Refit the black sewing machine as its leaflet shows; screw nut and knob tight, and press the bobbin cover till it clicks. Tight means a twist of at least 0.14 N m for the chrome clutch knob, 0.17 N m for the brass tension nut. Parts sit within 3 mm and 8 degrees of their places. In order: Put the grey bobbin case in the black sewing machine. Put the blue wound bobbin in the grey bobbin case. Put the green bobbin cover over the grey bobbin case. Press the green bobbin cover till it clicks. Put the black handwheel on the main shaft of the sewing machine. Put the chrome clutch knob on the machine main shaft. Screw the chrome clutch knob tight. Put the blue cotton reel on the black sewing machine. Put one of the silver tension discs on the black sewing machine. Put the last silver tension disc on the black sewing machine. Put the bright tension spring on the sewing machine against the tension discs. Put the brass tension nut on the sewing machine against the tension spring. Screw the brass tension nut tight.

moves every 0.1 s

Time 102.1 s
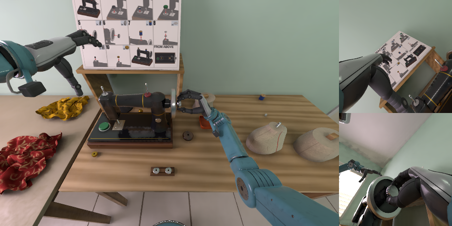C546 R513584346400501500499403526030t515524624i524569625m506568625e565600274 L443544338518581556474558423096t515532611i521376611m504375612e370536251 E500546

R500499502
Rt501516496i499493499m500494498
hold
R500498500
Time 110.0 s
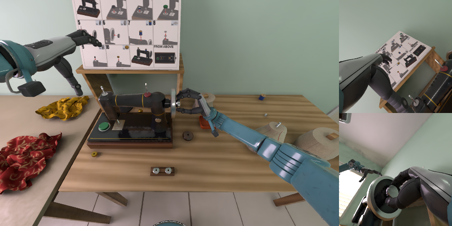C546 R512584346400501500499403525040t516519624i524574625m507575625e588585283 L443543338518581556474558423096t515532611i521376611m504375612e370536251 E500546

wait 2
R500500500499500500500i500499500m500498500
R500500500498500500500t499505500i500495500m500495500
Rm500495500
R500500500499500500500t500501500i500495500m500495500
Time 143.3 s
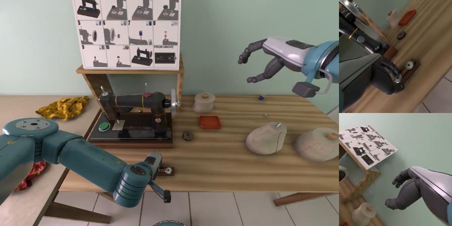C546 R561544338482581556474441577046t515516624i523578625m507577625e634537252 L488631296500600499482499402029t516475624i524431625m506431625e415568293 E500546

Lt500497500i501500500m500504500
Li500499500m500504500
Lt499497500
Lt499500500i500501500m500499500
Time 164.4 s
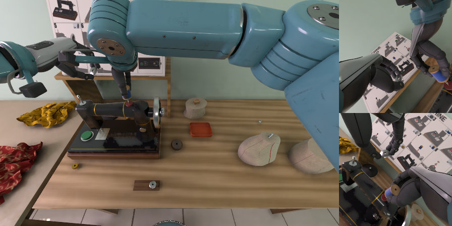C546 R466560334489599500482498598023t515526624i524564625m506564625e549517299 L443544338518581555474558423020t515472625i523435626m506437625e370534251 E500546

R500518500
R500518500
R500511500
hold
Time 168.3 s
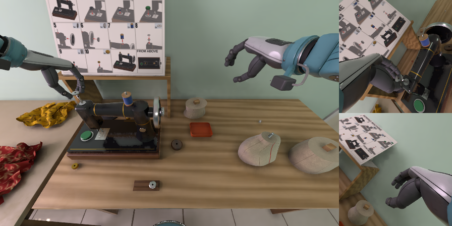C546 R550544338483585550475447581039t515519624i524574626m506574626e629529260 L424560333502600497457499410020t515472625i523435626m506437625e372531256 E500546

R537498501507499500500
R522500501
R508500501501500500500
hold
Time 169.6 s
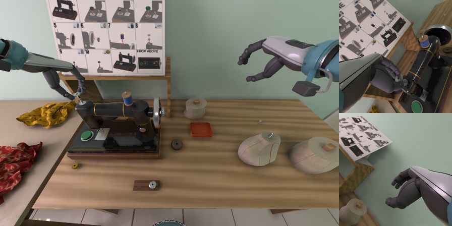C546 R560543338482581555474442577039t515519624i524574626m506574626e634533251 L424562333507600496457499410020t515472625i523435626m506437625e372532256 E500546

hold
L500502500
L500503500
hold
hold
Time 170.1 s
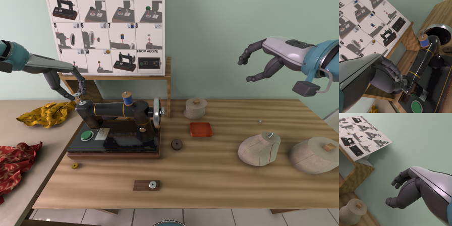C546 R560543338482581555474442577039t515519624i524574626m506574626e634533251 L424562333507600496457499410020t515472625i523436626m506437625e372532255 E500546

Lt499499499
hold
hold
L500501500t500497499m500501500
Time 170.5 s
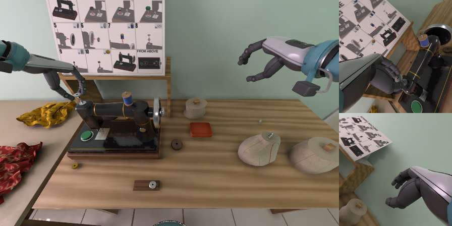C546 R560544338482581555474442577039t515519624i524574626m506574626e634533251 L424562333507600496457499410021t515472624i523436626m506437625e372532255 E500546

Lt501494499i500502499m500502500
Lt501493499m500503499
hold
Lt501495499m500502499
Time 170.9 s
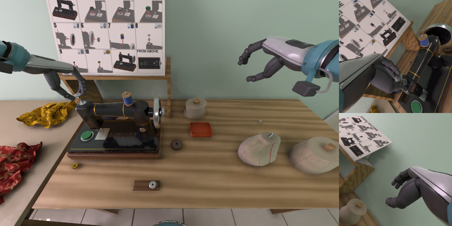C546 R560543338482581555474442577039t515519624i524574626m506574626e634533251 L424563333506600496457499410018t515471624i524436625m506438625e372532255 E500546

Lm500501500
Lt501497500
Li500501500
Lt500497500m500501500
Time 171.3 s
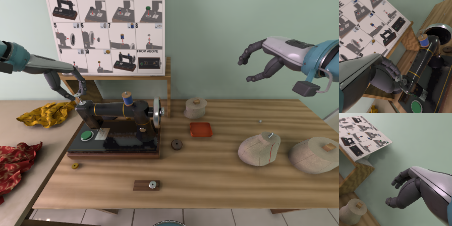C546 R560543338482581555474442577039t515519624i524574626m506574626e634533251 L424563333507600496457499410019t515471625i524436625m506438625e372532255 E500546

L501500501t500498499
Li500501500
hold
Lt501498500
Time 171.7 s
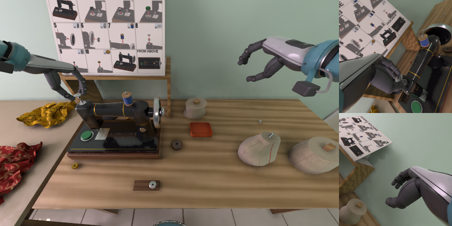C546 R560543338482581555474442577039t515519624i524574626m506574626e634533251 L424563334506600496457499410020t515472624i524436626m506438625e372532256 E500546

Lm500499500
hold
L500500500
L500501500
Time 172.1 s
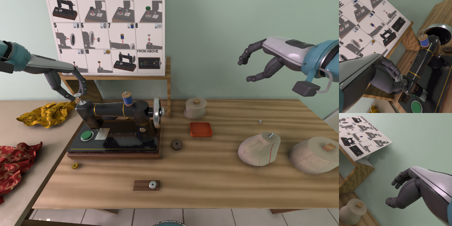C546 R560543338482581555474442577039t515519624i524574626m506574626e634533251 L424563334507600496457499410020t515472625i524436626m506437625e372532256 E500546

hold
L500501500
hold
hold
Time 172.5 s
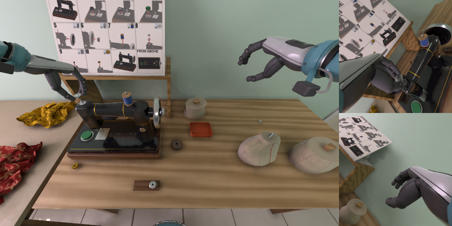C546 R560543338482581555474442577039t515519624i524574626m506574626e634533251 L424563333506600496457499410020t515472625i524436626m506437625e372532255 E500546

L500504500
L500507500
L500509500
L500509500t500499500
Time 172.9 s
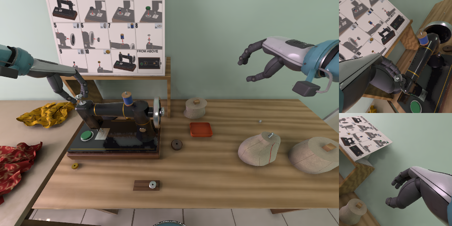C546 R560543338482581555474442577039t515519624i524574626m506574626e634533251 L424566333507600496457499410020t515472625i524436626m506437625e372533255 E500546

L500510500
L500509500t500498500m500499500
L500505500t500499500
L500502499
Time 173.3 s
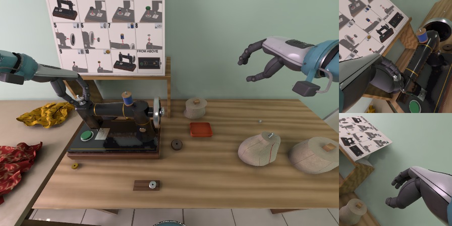C546 R560543338482581555474442577039t515519624i524574626m506574626e634533251 L424569333506600496457499410019t515471625i524436626m507436625e371534255 E500546

hold
L500500500
hold
Lt500504500i500495500m500495500
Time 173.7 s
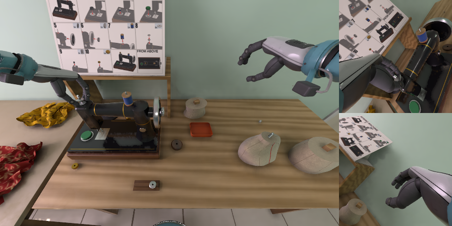C546 R560543338482581555474442577039t515519624i524574626m506574626e634533251 L424569333507600496457499410019t515471625i524436626m507436625e371534254 E500546

Lt500507500i500493500m500493500
hold
hold
hold
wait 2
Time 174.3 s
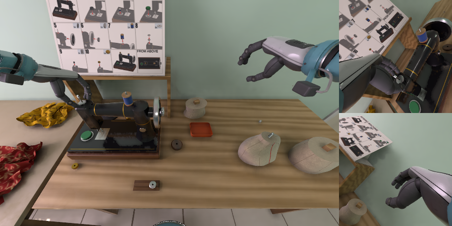C546 R560544338482581555474442577039t515519624i524574626m506574626e634533251 L424569333507600496457499410033t515477625i524430626m507429625e371534254 E500546

hold
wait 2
R513511505497501500500t500506500i500495500m500494500 L500488500
R526522510494501499500 L500475500
R535531513492502498500i500494500m500494500 L503469501501500499500
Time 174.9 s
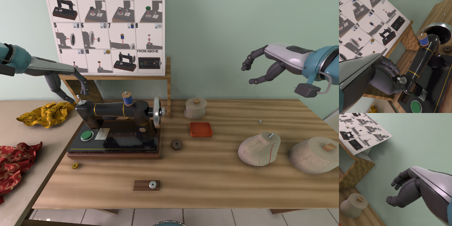C546 R567549341484585551474447581030t515524624i524569626m506569626e635534249 L424562333507600496457500410033t515477625i524430626m507429625e372533255 E500546

R538534514490502497500t500501500i500499500m500499500 L505471501503499499500
R539535515490502497500t500505499i500497499m500497499 L508478502508498498500
R540535515490502498500t500501500i500498500m500499500 L512484502513497497500
R540535515490503498500t500501500m500498500 L514488502515496496500
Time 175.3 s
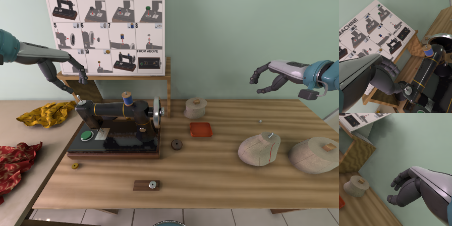C546 R584565347488592538475460588024t515527624i524566625m506566625e636537246 L428553335510599510461513409033t515477625i524429626m507429625e371532254 E500546

R540536515490503497500t500504499i500497500m500497499 L516488502516496496500
R540536516490503497500t500501500i500501500m500501500e498499509 L516489502517496495500
R540535516490502497500i500501500m500501500 L517490502517497495500
R540534515490502497500 L517490502516497495500
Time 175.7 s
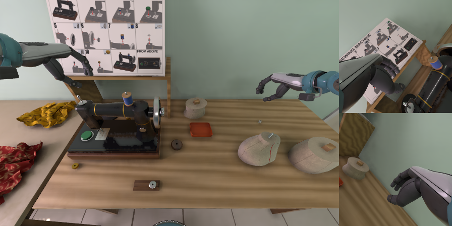C546 R599578352492596527477472593023t515528624i524566625m506566625e635538249 L435549336514594531466534412033t515477625i524429626m507429625e370533251 E500546

R540536515490503497500 L517489502516496496500
R541536516490503497500 L517490503517496496500
R540536515490502497500 L516491502516497496500
R539536515490502497500 L510494501510498497500
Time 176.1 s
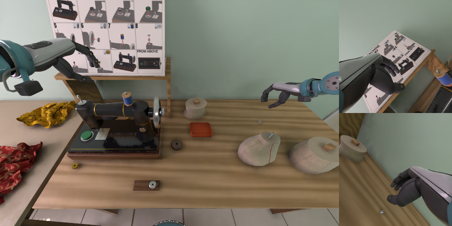C546 R618595358497599510479490597023t515528624i524566625m506566625e632540258 L442544338518582554474557422033t515477625i524429626m507429625e370535250 E500546

R538537515490503496500
R532539513492502497500
R524541509495501498500
R514541504 L500500500
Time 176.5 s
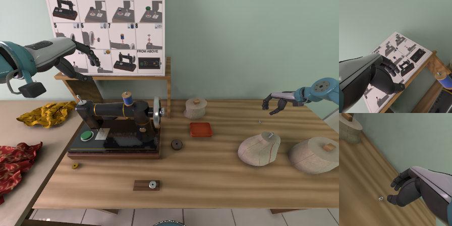C546 R629610362499600500481500598023t515528624i524566625m506566625e624546271 L443544338518581556475558423033t515477625i524429626m507429625e370535250 E500546

R505537501500501499500
R501522501e495507505
R501508500
hold
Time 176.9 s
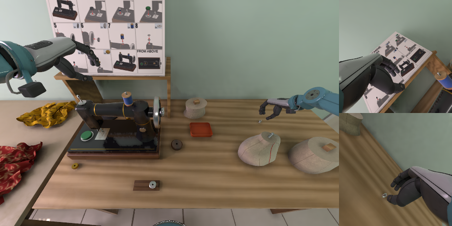C546 R631620363500600500482500598023t515528624i524566625m506566625e622550273 L443544338518581556475558423033t515477625i524429626m507429625e370535251 E500546

R500500500
hold
R500506500
R500515500
R499520501
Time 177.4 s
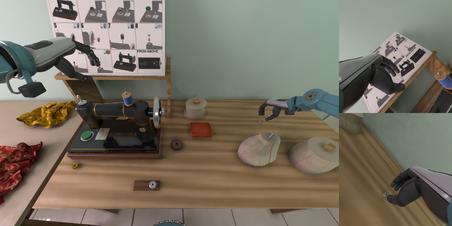C546 R631623363500600500482500598023t515528624i524566625m506566625e621552274 L443544338518581556475558423033t515477625i524429626m507429625e370535251 E500546

R499519501
R500517500
R501515500
R500512500
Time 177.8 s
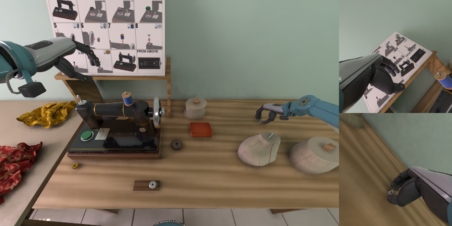C546 R631629363500600500482500598023t515528624i524566625m506566625e618557276 L443544338518581556475558423033t515477625i524429626m507429625e370535251 E500546

R500506500
hold
R500500500
hold
Rt500502500i500497500m500497500
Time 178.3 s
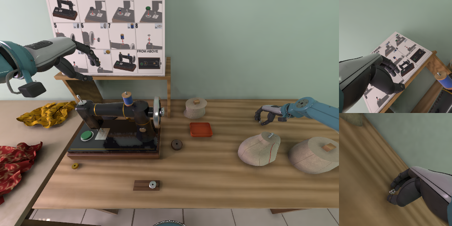C546 R631632363500600500482500598023t515528624i524566625m506566625e618558276 L443544338518581556475558423033t515477625i524429626m507429625e370535251 E500546

Rt500504500i500495500m500495500
Rt500504500i500495500m500495500
Rt500504500i500495500m500495500
Rt500503500i500495500m500496500
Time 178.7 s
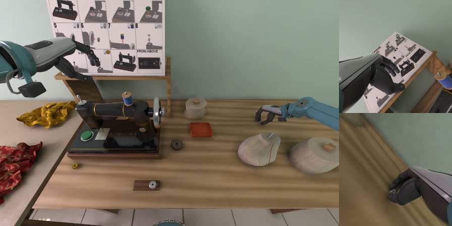C546 R631632363500600500482500598013t515532624i524560626m506560625e618558276 L443544338518581556475558423033t515477625i524429626m507429625e370535251 E500546

Rt500503500m500497500
Ri500499500m500499500
Rt500503499i500498499m500498499
Rt500506499i499496499m500496499
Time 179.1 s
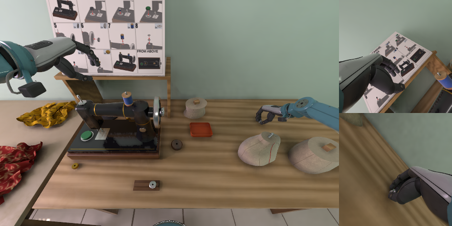C546 R631632363500600500482500598007t515535624i524557625m506557625e618558276 L443544338518581556475558423033t515477625i524429626m507429625e370535251 E500546

hold
hold
Rt500505498i500497499m500497499
Rt500504499
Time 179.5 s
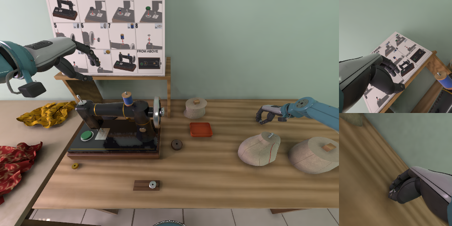C546 R631632363500600500482500598006t515536624i524556625m506556625e618558276 L443544338518581556475558423033t515477625i524429626m507429625e370535251 E500546

Rt500503499i500498499m500498499
R500492500t500502500i500499500
R500479500
R497468499501500500500m500499500
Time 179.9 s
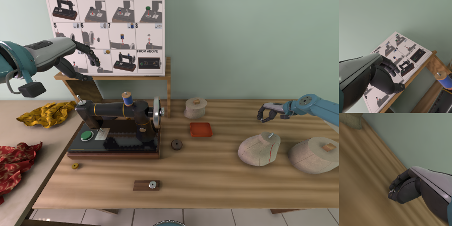C546 R630626363500600500482500598006t515535625i524556625m507556625e619555275 L443544338518581556475558423033t515477625i524429626m507429625e370535250 E500546

R491465497502499500500t500502499
R482464493504499501500
R472462489507499502500t501501500i499500500e521474472
R465460486509498503500
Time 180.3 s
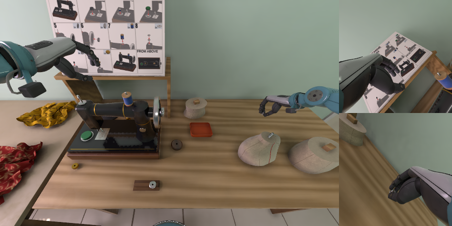C546 R624613361500600506481494598007t515534624i524556626m507556626e627546266 L443544338518581556475558423033t515477625i524429626m507429625e370535250 E500546

R463460485509497503500
R463460485508497503500
R462460486508498503500
R462460486509498503500
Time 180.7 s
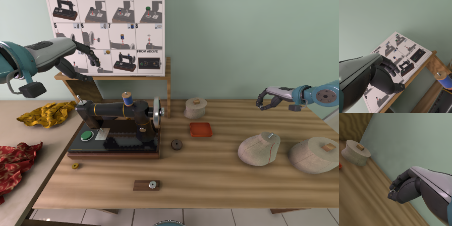C546 R608596355496598519478480596007t516534625i523557626m507556626e633540254 L443544338518581556475558423033t515477625i524429626m507429625e370535251 E500546

R463460486509498503500
R464461486509498503500t499501500
R463461486509497503500
R463461486509497503500
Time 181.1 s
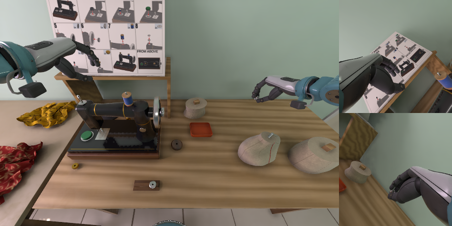C546 R591577349491594534476465591008t515534625i523557626m507556626e635539247 L443544338518581556475558423033t515477625i524429626m507429625e370535251 E500546

R463460486509498503500t500501499
R463461486508498503500
R464461486509497503500
R464460487509497502500
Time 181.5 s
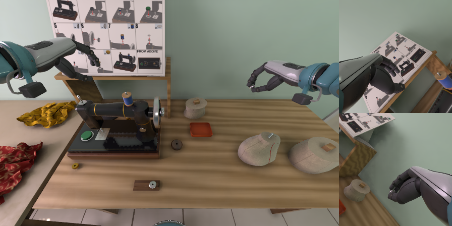C546 R575560344486588546475452584008t515534624i523557626m507556626e636537246 L443544338518581556475558423033t515477625i524429626m507429625e370535251 E500546

R464461487509498502500e498490509
R465464487508498502500t500502500e497489509
R470469489507498502500
R480478492505498502500
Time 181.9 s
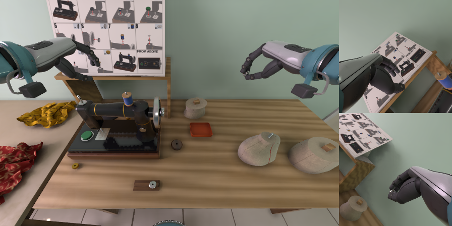C546 R563546339483583554474444578007t515534625i523557626m507556626e634533250 L443544338518581556475558423033t515477625i524429626m507429625e370535251 E500546

R491490497
hold
hold
hold
hold
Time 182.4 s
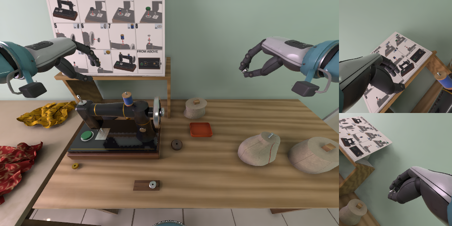C546 R560544339482581555474442577007t515534625i523557626m507556626e634533251 L443544338518581556475558423033t515477625i524429626m507429625e370535251 E500546

B498507500
B494520500
B490534501
B487545501
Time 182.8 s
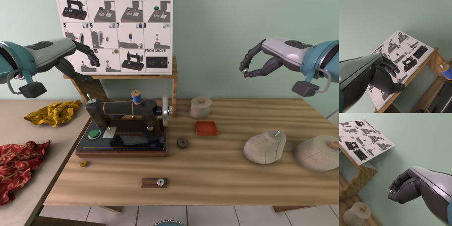C546 R560544339482581555474442577007t515534625i523557626m507556626e636533251 L443544338518581556475558423033t515477625i524429626m507429625e372535251 E500546

B485553501
B484557501
L499500500 B484556501
B485551501
